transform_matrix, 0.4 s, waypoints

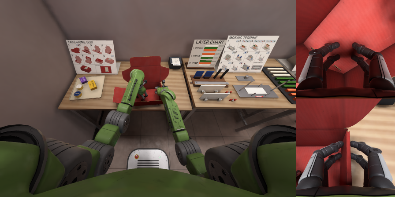R 633 -104 48, 77 8 -63, 10 -100 0, 13, tips 18 -12 145, 18 18 144, -18 18 144, -18 -19 145. L 567 61 18, 1 -4 -100, -60 -80 3, 30, tips 19 23 146, 18 -23 146, -18 -22 145, -18 23 146. Base. Head 0 57. Camera 101 0 723, 54 0 -84, 0 -100 0
right matrix: 0.630 0.095 0.771 0.633 0.059 -0.995 0.075 -0.104 0.774 -0.002 -0.633 0.048; gripper: 0.013; thumb: 0.018 -0.012 0.145; index: 0.018 0.018 0.144; middle: -0.018 0.018 0.144; ring: -0.018 -0.019 0.145
left matrix: 0.799 -0.601 0.010 0.567 -0.600 -0.799 -0.041 0.061 0.033 0.027 -0.999 0.018; gripper: 0.030; thumb: 0.019 0.023 0.146; index: 0.018 -0.023 0.146; middle: -0.018 -0.022 0.145; ring: -0.018 0.023 0.146
base: 0.000 0.000 0.000
head: 0.001 1.002

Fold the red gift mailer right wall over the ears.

right matrix: 0.689 0.088 0.719 0.634 0.059 -0.996 0.065 -0.107 0.722 -0.003 -0.692 0.037; gripper: 0.015; index: 0.018 0.017 0.144; middle: -0.018 0.016 0.144
left matrix: 0.799 -0.601 0.005 0.566 -0.601 -0.798 -0.045 0.061 0.031 0.033 -0.999 0.012; thumb: 0.018 0.022 0.147; index: 0.018 -0.023 0.147; middle: -0.018 -0.023 0.147; ring: -0.018 0.023 0.147
